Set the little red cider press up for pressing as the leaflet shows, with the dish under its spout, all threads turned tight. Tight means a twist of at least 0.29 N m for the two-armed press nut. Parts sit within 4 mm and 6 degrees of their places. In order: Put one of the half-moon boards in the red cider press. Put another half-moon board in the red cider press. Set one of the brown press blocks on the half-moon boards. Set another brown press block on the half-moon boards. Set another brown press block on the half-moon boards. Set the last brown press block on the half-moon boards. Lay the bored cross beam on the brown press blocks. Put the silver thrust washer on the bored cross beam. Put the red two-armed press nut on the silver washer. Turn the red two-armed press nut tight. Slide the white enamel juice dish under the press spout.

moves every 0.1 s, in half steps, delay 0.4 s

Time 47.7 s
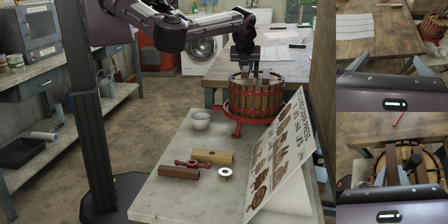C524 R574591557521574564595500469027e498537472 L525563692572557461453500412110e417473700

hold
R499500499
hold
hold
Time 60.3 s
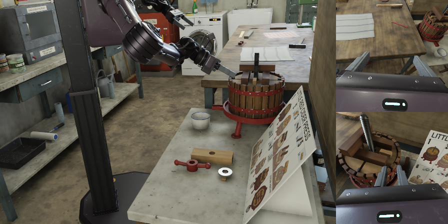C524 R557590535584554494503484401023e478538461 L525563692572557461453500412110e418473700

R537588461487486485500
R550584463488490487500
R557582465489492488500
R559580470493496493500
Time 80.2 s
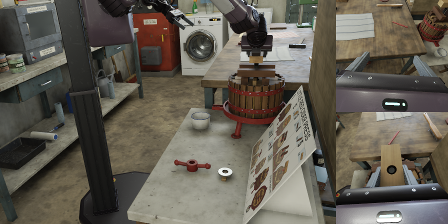C524 R585578555524561576595500470050e509485485 L525563692572557461453500412110e417473700

R497508500
hold
R497500497
hold
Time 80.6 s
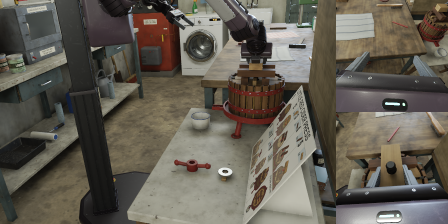C524 R585584555524561576595500469050e512489486 L525563692572557461453500412110e417473700

hold
hold
hold
R496482490
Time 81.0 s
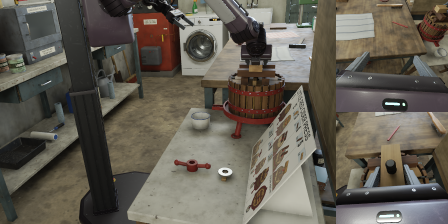C524 R585586555524561576595500470061e512490486 L525563692572557461453500412110e417473700

R492464480
R486450470
R478444458
R459454443500502500500
R440472433500508500504
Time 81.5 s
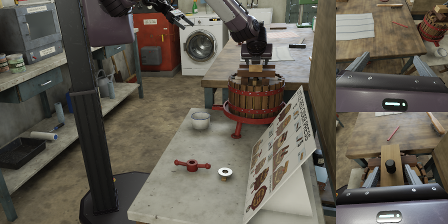C524 R585583554524561576595500469062e512489485 L525564693572557461453500412110e417473700

R431496424500518500500
R433518420500526500500e431488454
R440536419501534501500e442498463
R450548418503540500500e453506469
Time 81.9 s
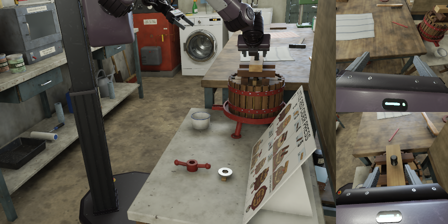C524 R578573544526561575595500468062e502482478 L525563692572557461453500412110e417473700

R456558419501540499500
R459564419500540500500
R460566420500540500500
R461568422500540500500
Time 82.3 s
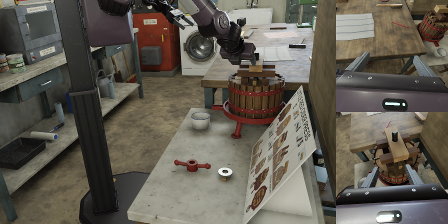C524 R565577529539561569587500451066e486478468 L525563692572557461453500412110e418473700

R461572422500542500500
R460572423499542499500
R460574426499540499500
R460576429501540499500
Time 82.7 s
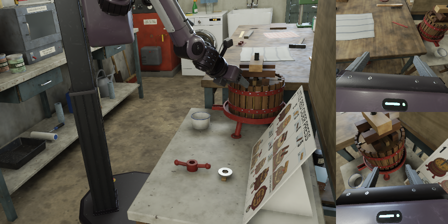C524 R555592509561560552565500424066e480483463 L525563692572557461453500412110e418473700

R461578430501540499500
R459580431500542500500
R458580433499542499500
R459580434499538499500
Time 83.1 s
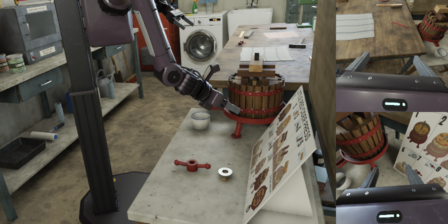C524 R547609492574559531539500408066e476494457 L525563692572557461453500412110e418473700

R462578437500530500500
R469574442500522500500
R481556455499512499500
R492536470
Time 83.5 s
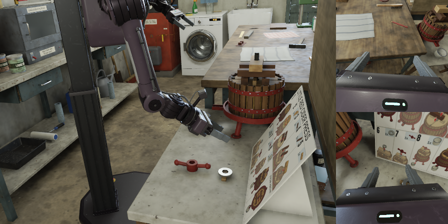C524 R539625479580559510512501401066e471512454 L525563692572557461453500412110e418473700

R499516484
hold
hold
hold
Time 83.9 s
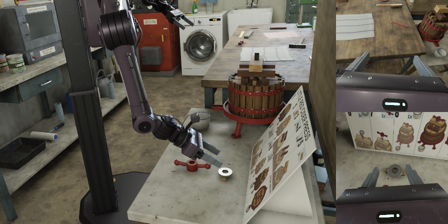C524 R532641466581558496495500400066e464528454 L525563692572557461453500412110e418473700

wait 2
R507508499
R516518499
R521528500
R521532500
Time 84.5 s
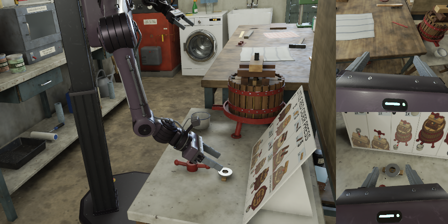C524 R533643465581558496495500400066e463530454 L525563692572557461453500412110e418473700

R516528499
R508520500500500500469
R503512500
hold
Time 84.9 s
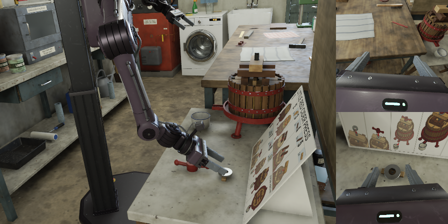C524 R536648464581558496495500400066e462534455 L525563692572557461453500412110e418473700

hold
hold
hold
hold
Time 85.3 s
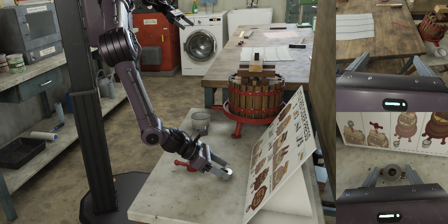C524 R538652465581558496495500400066e461540457 L525563692572557461453500412110e418473700

hold
R497480500
R499460501
R505438514
R511424533
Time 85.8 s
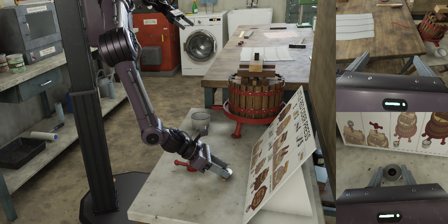C524 R538652464581558496495500400045e461540457 L525563692572557461453500412110e418473700

R517420552500502500500
R519424566
R523428573500504500500
R526430576
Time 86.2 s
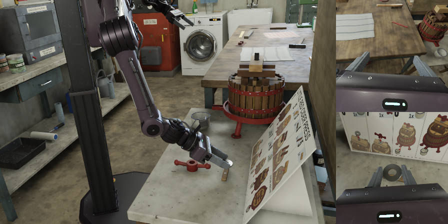C524 R539642467581559496495500400045e464532455 L525563692572557461453500412110e418473700

R525432578501502499500
R522434578501504499500
R525434578
R523434579
